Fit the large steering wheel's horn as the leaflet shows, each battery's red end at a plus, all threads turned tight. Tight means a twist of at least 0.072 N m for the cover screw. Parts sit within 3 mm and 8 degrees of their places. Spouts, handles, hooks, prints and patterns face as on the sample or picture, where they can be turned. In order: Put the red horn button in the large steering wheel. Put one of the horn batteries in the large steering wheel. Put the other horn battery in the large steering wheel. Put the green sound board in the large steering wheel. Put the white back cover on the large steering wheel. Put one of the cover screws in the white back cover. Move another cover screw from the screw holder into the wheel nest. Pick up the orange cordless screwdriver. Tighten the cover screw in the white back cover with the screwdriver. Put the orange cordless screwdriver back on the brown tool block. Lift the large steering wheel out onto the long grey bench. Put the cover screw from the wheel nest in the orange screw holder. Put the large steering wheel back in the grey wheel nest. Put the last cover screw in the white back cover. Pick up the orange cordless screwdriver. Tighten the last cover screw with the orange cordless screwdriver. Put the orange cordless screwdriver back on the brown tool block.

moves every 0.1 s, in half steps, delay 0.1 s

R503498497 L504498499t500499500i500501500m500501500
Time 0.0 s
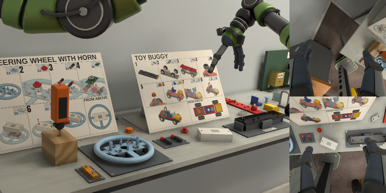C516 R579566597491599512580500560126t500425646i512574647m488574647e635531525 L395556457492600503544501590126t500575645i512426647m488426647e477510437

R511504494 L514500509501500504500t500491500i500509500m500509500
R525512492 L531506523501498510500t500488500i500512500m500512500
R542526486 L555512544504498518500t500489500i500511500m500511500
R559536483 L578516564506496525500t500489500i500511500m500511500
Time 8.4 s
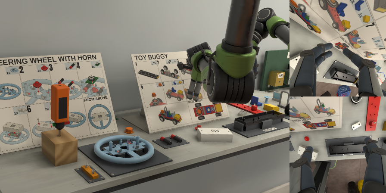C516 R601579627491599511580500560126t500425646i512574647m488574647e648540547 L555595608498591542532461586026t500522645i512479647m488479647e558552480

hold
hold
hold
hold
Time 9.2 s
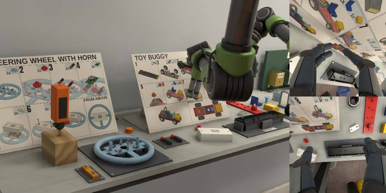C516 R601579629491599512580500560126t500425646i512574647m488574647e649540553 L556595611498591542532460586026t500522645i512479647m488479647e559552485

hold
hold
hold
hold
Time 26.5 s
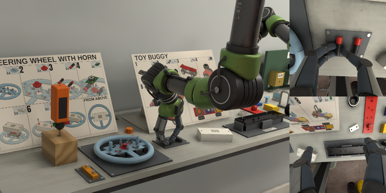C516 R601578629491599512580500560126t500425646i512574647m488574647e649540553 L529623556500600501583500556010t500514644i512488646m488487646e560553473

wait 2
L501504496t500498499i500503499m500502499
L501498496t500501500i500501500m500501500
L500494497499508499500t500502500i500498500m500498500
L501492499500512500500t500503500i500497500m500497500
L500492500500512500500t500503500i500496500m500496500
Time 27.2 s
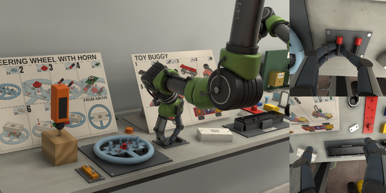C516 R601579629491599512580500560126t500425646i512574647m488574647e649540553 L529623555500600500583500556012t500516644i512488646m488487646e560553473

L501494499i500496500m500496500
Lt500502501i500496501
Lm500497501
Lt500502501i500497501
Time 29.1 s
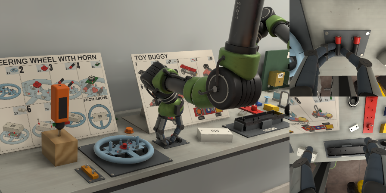C516 R601578629491599512580500560126t500425646i512574647m488574647e649540553 L529623556500600500586500551012t500515646i512486647m488486647e559553474

Lt500495498m500505499
Lt500494497i500505498m500505498
Lt500494498
hold
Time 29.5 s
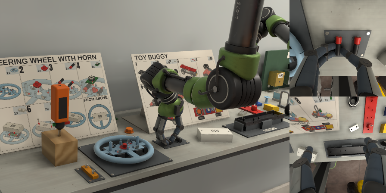C516 R601578629491599512580500560126t500425646i512574647m488574647e649540553 L529623556500600500586500551010t500514645i512487646m488487646e559553474

hold
L501506496
L501502496
L500498497
L500494497
L501486496t500493498i500506498m500505499
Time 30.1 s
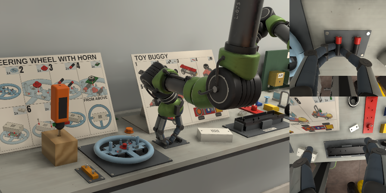C516 R601578629491599512580500560126t500425646i512574647m488574647e649540553 L529623556500600500586500551010t500514645i512487646m488487646e559553474

L501474496
L501450499t500492497i500507497m500506498
L501430499
L496416496
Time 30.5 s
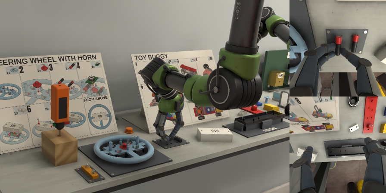C516 R601578629491599512580500560126t500425646i512574647m488574647e649540553 L529618556500600500586500551009t500513645i512487646m488488646e559553473

L489414489
L468424476
L448440462500502500500
L422464445
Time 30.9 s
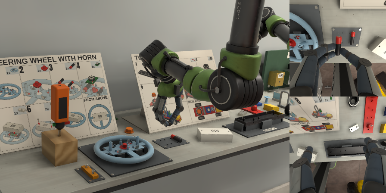C516 R601578629491599512580500560126t500425646i512574647m488574647e649540553 L526604554500600500586500551009t500513645i512487646m488488646e560553473

L410488432
L408510428499502501500
L417526431
L432538438
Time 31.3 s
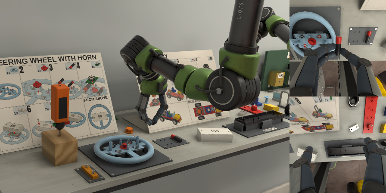C516 R601578629491599512580500560126t500425646i512574647m488574647e649540553 L512602543500600501586500550009t500513645i512487646m488488646e559553474

L448544445
L463542455
L475534466
L484522479
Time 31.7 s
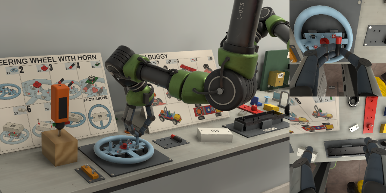C516 R601578629491599512580500560126t500425646i512574647m488574647e649540553 L503610534500600500587500550009t500513645i512487646m488488646e557553474

L494510489500500500500
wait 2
L501498499
hold
L501500499
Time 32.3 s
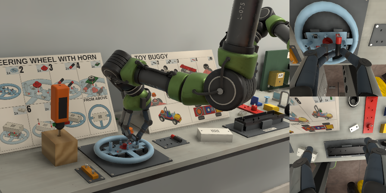C516 R601578629491599512580500560126t500425646i512574647m488574647e649540553 L501612532500600500587500550009t500513645i512487646m488488646e557553474

L501502499500498500500
L501506499
L501508499
L501510499
L501512499
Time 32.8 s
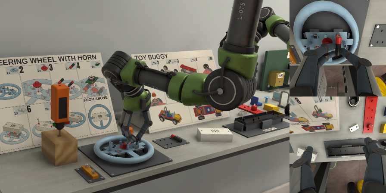C516 R601578629491599512580500560126t500425646i512574647m488574647e649540553 L501613532500600500586500551009t500513645i512487646m488488646e557553474

L501512499
L500512497
L500512497
L501512499
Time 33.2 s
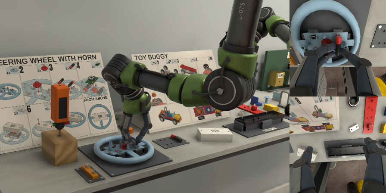C516 R601578629491599512580500560126t500425646i512574647m488574647e649540553 L501615532500600500586500551009t500513645i512487646m488488646e557553474

L501510499
hold
L501498499
hold
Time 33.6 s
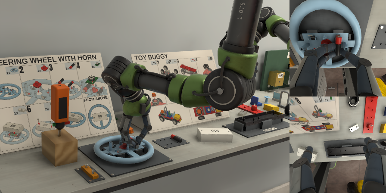C516 R601578629491599512580500560126t500425646i512574647m488574647e649540553 L501616532500600500586500551008t500513645i512487646m488488646e557553474

hold
hold
hold
hold
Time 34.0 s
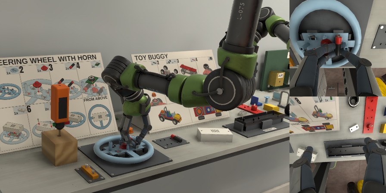C516 R601578629491599512580500560126t500425646i512574647m488574647e649540553 L501616532500600500586500551009t500513645i512487646m488488646e557553474

Lt500495498i500505499m500504499
Lt500499500i500501500m500501500
Lt500501500i500499500m500499500
Lt500502500i500498500m500498500
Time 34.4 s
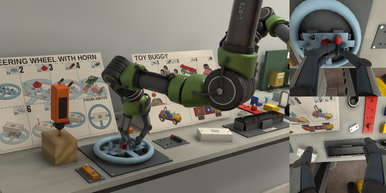C516 R601578629491599512580500560126t500425646i512574647m488574647e649540553 L501616532500600500586500551010t500514645i512486646m488487646e557553474

hold
hold
hold
L501500496i500501500
L503500494
